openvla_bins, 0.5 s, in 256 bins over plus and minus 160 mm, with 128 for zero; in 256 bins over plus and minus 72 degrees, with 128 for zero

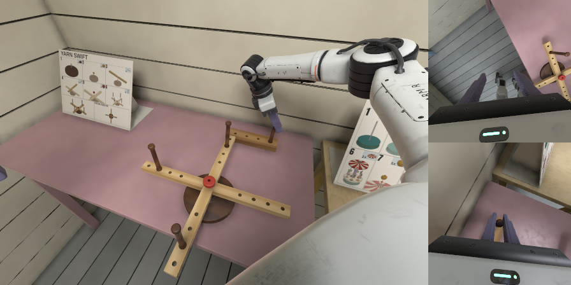R 248 -60 701, 50 64 59, -8 71 -70, 19. L -379 70 267, 0 71 70, 68 -51 52, 80. Base. Head -30 45. Camera 1378, 0 -71 -71

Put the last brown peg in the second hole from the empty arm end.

119 122 77 129 133 137 0 128 128 128 128 128 128 159 128 128 128 128 128
